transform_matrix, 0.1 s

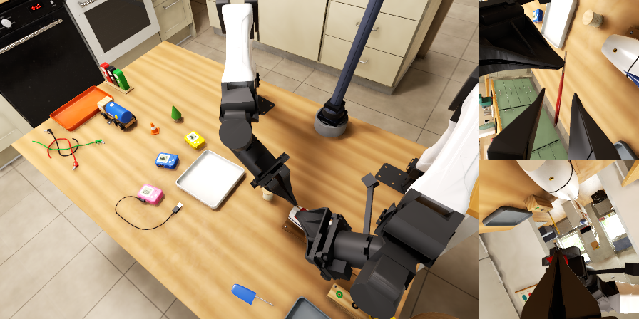R 375 113 155, 6 91 -41, -94 18 28, 1. L 396 158 164, 20 -82 -54, -17 51 -84, 35. Camera 640 259 711, -40 -45 -80, -67 74 -8
right matrix: -0.327 -0.943 0.056 0.375 -0.376 0.184 0.908 0.113 -0.867 0.276 -0.415 0.155; gripper: 0.001
left matrix: -0.965 -0.167 0.204 0.396 -0.261 0.511 -0.819 0.158 0.033 -0.843 -0.537 0.164; gripper: 0.035

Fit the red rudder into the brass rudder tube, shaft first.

right gripper: 0.000
left matrix: -0.965 -0.169 0.202 0.396 -0.261 0.511 -0.819 0.158 0.035 -0.843 -0.537 0.164; gripper: 0.028
